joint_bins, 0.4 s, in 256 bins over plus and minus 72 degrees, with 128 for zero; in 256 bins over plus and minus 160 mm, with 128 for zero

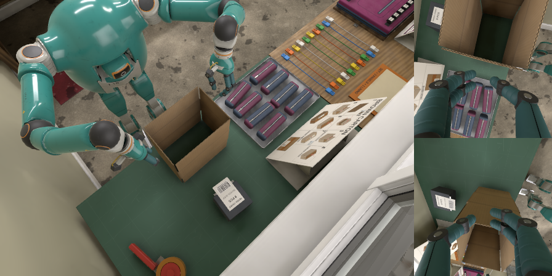R joints 109 43 -47 69 89 -102 -147, 603 -77 307, 9 25 -96, -95 -28 -16, 25, tips 0 -22 145, 12 20 146, -12 20 146. L joints 88 73 -29 99 96 -106 65, 521 261 307, 18 -21 -96, -95 -30 -11, 24, tips 0 21 145, 12 -20 146, -12 -20 146. Torso joints 420. Base. Camera 931 -56 1096, -32 20 -93, 57 82 -2

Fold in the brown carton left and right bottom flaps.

125 126 127 128 127 131 123 51 128 128 128 128 128 128 128 128 128 125 131 124 133 128 135 133 49 128 128 128 128 128 128 128 128 128 128 128 128 128
